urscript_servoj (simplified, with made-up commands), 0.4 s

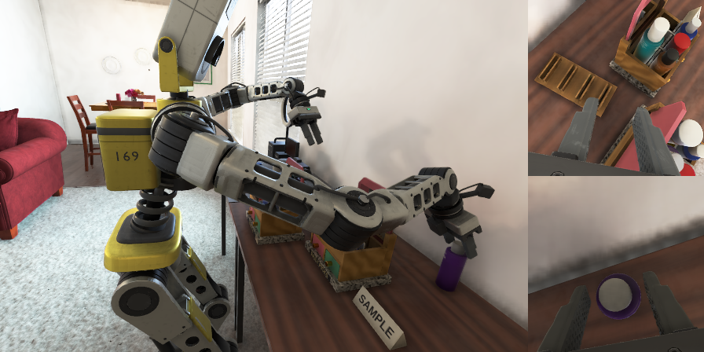R joints 67 28 -57 56 -136 65 31, 696 -280 127, 57 -7 -82, -13 -99 0, 52. L joints 106 52 -90 107 -71 64 -9, 469 111 311, 26 -53 -81, -90 -43 0, 35. Torso joints 401. Base. Camera 63 -665 473, 27 91 -33, 96 -27 5
right: servoj([1.1717, 0.4961, -0.9950, 0.9822, -2.3704, 1.1349, 0.5392])
right: rq_move(134)
left: servoj([1.8553, 0.9078, -1.5739, 1.8634, -1.2429, 1.1120, -0.1619])
left: rq_move(174)
set_torso([0.401])
set_base([0.000, 0.000, 0.0000])

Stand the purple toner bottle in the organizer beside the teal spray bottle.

right: servoj([1.1718, 0.4954, -0.9957, 0.9811, -2.3715, 1.1348, 0.5387])
right: rq_move(206)
set_base([0.000, 0.000, -0.0001])
